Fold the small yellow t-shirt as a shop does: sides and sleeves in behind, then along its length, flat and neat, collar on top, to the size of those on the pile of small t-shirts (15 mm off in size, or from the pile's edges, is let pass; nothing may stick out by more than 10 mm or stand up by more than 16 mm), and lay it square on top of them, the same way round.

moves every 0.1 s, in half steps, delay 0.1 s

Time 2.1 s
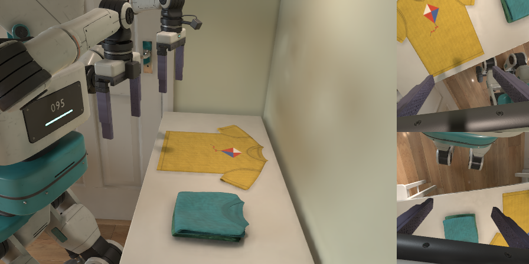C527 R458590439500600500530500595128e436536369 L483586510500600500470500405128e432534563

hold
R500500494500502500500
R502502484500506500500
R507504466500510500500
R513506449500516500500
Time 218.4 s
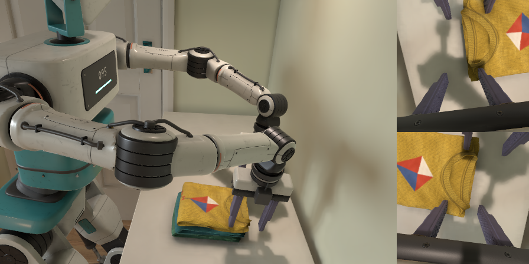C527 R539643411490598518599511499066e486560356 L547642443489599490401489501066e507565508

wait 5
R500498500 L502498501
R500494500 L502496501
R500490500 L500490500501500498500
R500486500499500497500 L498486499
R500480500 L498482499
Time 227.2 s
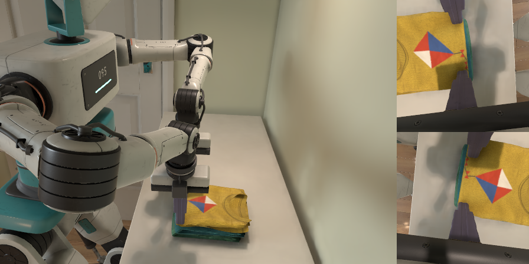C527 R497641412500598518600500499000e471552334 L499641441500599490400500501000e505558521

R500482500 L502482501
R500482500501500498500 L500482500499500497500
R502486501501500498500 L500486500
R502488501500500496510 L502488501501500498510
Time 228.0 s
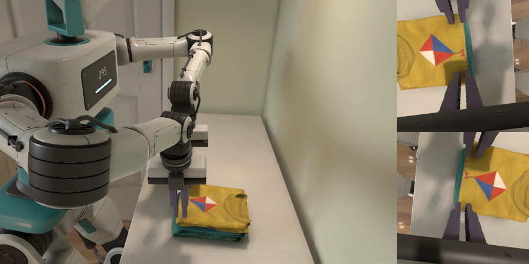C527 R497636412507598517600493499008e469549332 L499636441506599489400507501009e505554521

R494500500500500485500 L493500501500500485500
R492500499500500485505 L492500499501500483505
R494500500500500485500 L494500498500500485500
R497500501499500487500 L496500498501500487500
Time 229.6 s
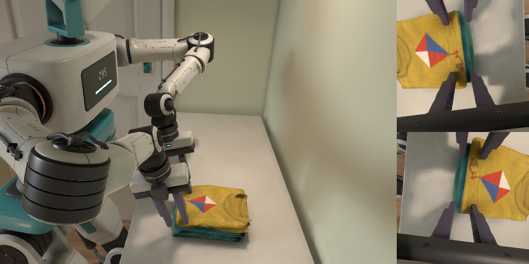C527 R496643412526595517596474499032e468553331 L497643441526596489404526501032e506555515

L500502500
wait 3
L503502499
R504502500 L504502500
L504502500
R504502500 L504502500
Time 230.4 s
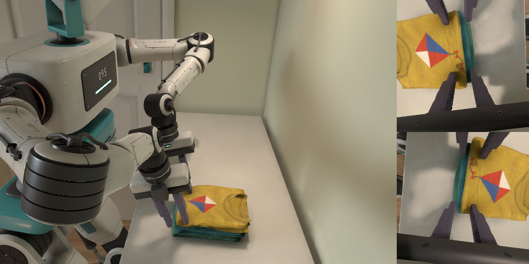C527 R496643412526595517596474499032e467554330 L498643441526596489404526501032e506555515

R506500500 L506502500
R506500500 L506502500
R506500500 L506502500
R506502500 L509502499
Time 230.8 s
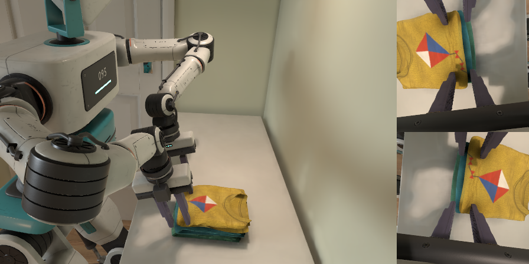C527 R497643412526595517596474499032e468554331 L498643441526596489403526501032e506555516

hold
R504502500 L506502500
hold
L504502500
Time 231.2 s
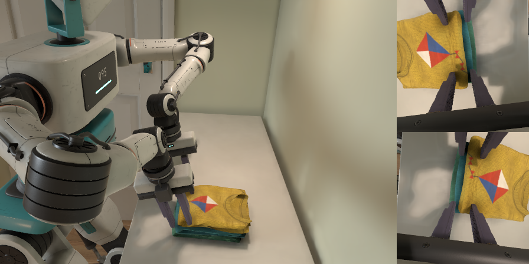C527 R498643412526595517596474499032e468554331 L499643441526596489403526501032e506555516

hold
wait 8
R502500501501500498496 L504500500501500498496
R504498500500500494491 L504500500500500494491
R506500500500500489500 L507500499500500489500
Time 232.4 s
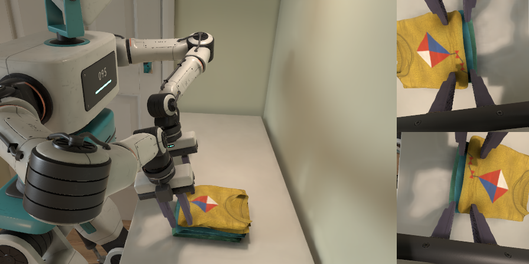C527 R498643412527595517596473499032e468554331 L500643441526596490404527501032e506555516

R506500500500500489486 L507500499498500488486
R506498500499500491500 L506500500499500491500
R507498499499500491492 L506500500500500494493
R506498500e502492501 L506500500
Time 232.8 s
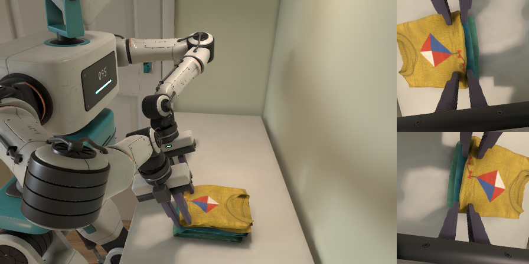C527 R499643412534593517594466499018e467555330 L501642441533594489406534501019e506555514

R504498500500500500497e502494505 L506500500501500498496
R507498499e500496500 L506500500
L506500500
R503500499
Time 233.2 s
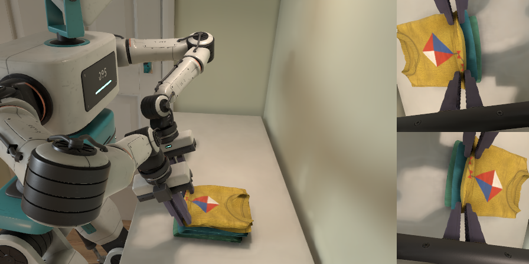C527 R501642412535592517593464499009e467554330 L502642441535593489407536501010e506554513

hold
R502500501500500500497 L500500500500500500497
hold
L502502501
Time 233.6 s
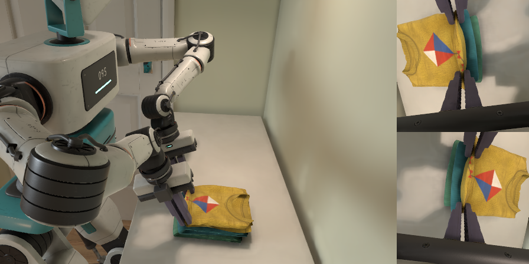C527 R501642412535592517593464499007e467554330 L502642441535593489407536501008e506554514

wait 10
R501500498 L502500501
R500498500 L500498500
R500496500 L500496500
R498496499 L498496499
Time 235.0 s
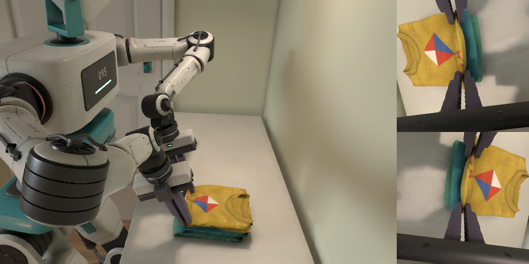C527 R501641412535592517593464499007e467554330 L502641441535593489407536501007e506554514

L497498501
R496500500 L496500500
R494500500 L496500500
R493500501499500502500 L494500500499500502500
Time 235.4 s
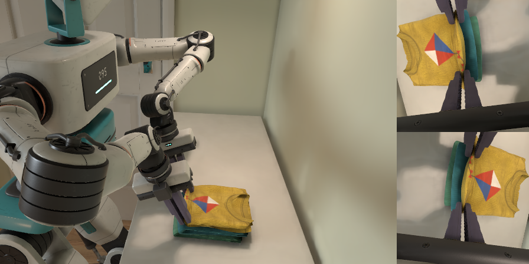C527 R500641412535592517593464499007e467554330 L502641441536593489407536501007e506554514

R493500501 L491502501
R493500501 L491502501
R492500499 L491500501501500503500
R492500499 L492500499
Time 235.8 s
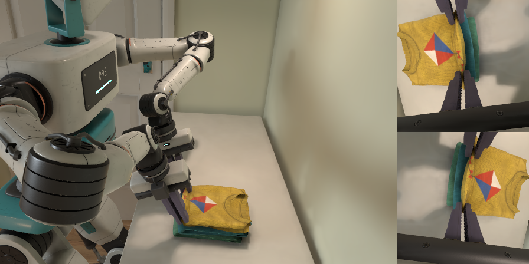C527 R499641412535592517594465499007e467553330 L500641441535593489406535501007e506554514

R494502500499500502500 L494500500
R494502500 L494500500
hold
hold
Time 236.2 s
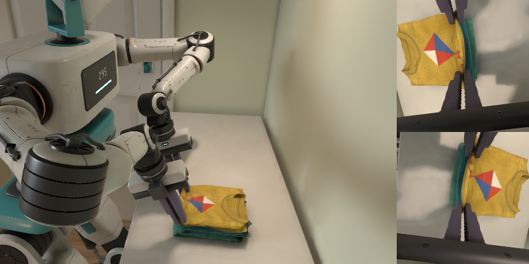C527 R497641412534593517594466499007e467554330 L499641441534593490406534501007e506554513

R500500500
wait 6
R498500499 L498502499
R497500501501500503500 L496502500499500502500
R496502500
R496502500501500503500 L496500500501500503500
R494502500 L494500500500500504500
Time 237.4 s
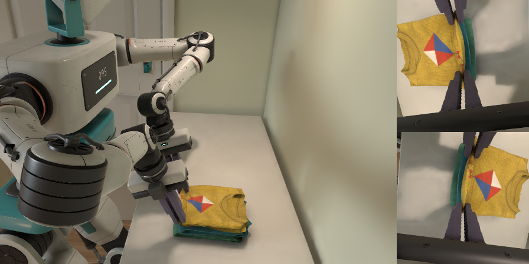C527 R497641412533593517594466499007e467554330 L498641441533594489406534501007e506554513

R494500500498500504500 L494500500
R496500500498500504500
R497500501499500502506 L496502500501500503506
R496502500501500503500 L496502500500500504500
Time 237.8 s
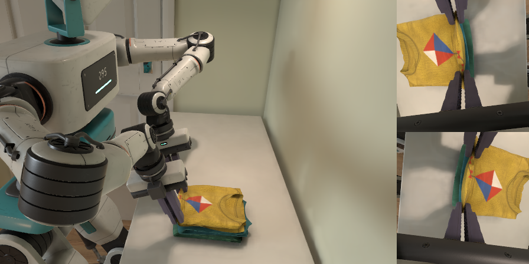C527 R496641412531594517595469499007e467553330 L497641441532594489405532501007e506554513

R494502500500500504513 L494502500500500506513
R494502500500500506500 L493502501500500506500
R493502501501500509514 L493502501501500509520e498496504
R493500501501500509500 L494502500501500509500
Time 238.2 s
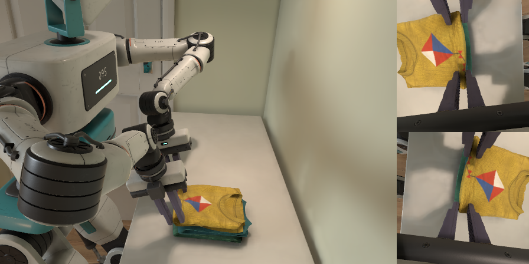C527 R495641412528594517596471499020e467553330 L496641441528595489404528501020e506555514

R494500500501500509507 L494500500501500509507
R491500501500500511500 L491500501501500509500
R491500501500500511506 L491500501498500510506
R494500500501500509500 L492500499498500510500
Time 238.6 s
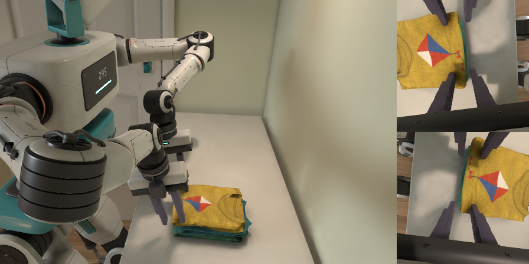C527 R493642412521596517598479499034e467552330 L494641441521597490402521501034e506554515

R494500500501500509500 L494498500501500509500
R494498500500500506500e503490503 L496498500501500507500
R496496498498500504500 L497498501500500504500
R498492499 L497494501
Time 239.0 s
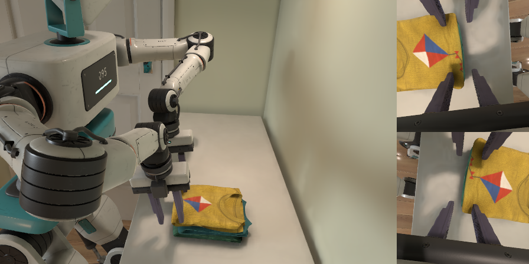C527 R491641412515597518599485499040e467551330 L493641441515598490401515501040e506555517

R500488500499500502503 L500488500
R500482500 L500482500
R500478500 L500478500
R500476500 L500478500
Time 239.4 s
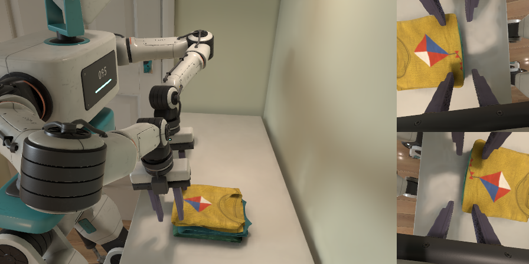C527 R491639412514598517599486499043e467549331 L493638441514598490401514501040e506554518

R500478500 L500478500
R500482500 L500482500
R500488500 L501488498
R502494501 L500494500
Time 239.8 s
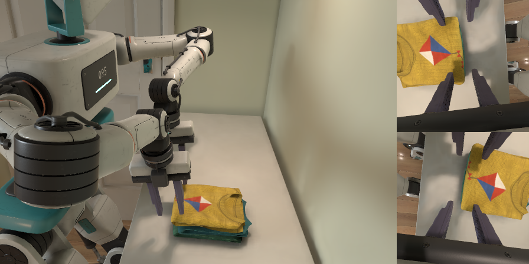C527 R491634412514598517599486499043e466547330 L493634441514598489401514501040e505551518

hold
hold
hold
R504498500 L506498500
R512498498502500501492 L513498501499500502495
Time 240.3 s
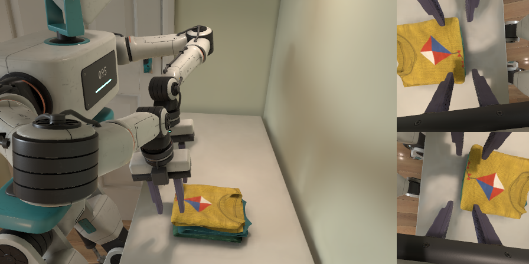C527 R491633412514598517599486499043e466547330 L493633441514598490401514501040e505551518

R522496498501500503500 L522496500
R531496498500500504483 L530496500500500504486
R539496499 L539496501
R542496498500500504482 L543496501500500504491
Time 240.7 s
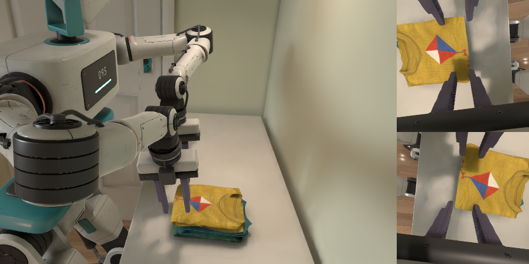C527 R496632412512598517599488499035e466547330 L497632441512599490401512501026e505551520

R544494499500500504500e512494514 L543496501500500504500
R544496499500500504492 L542496502500500504492
R542498498498500504500 L540498502500500504500e499498508
R540498497500500504493 L540498502500500504491
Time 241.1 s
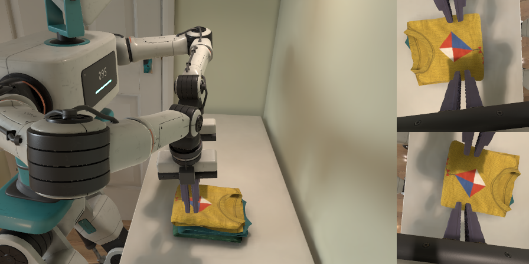C527 R505631411509598518600491499008e469546333 L506631442508599490400509501009e505552523

R538498496500500504500 L539498501500500504500
R536500497 L537500500
R535502499499500502500 L537502500499500502500
R538502498500500504500 L535502499498500504500
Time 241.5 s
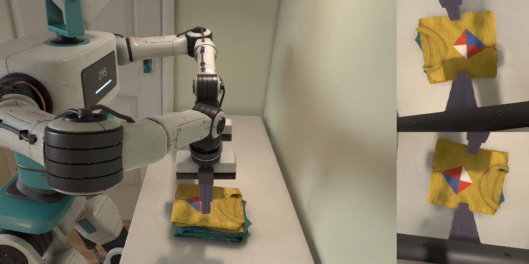C527 R514631411506598517600495499000e472547336 L515631442505599490400505501000e505553523

R538504498 L537504500
R536506497499500502500 L537506500501500503500
R531508498499500502500 L532506500501500503500
R529508499500500504500 L528508501498500504500
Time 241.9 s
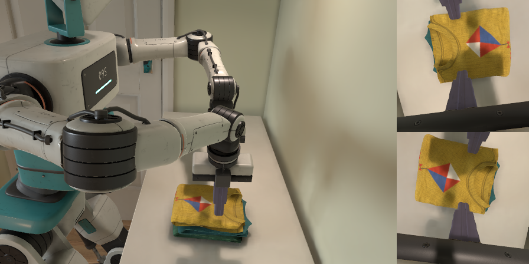C527 R522632410503598517600497499000e476549340 L523632442502599490400502501000e505555521

R522510500 L522510500
R515510500 L515510500501500503500
R509510499500500500500 L509510499
R507512499 L506512500
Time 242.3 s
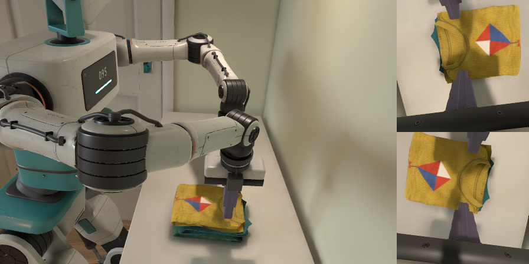C527 R527634410500598518600500499000e478551343 L528634442500599490400500501000e506557520

R504516500 L506516500
R504518500 L504516500
R504520500 L503518499e500504500
R503520499 L502520501e500504500
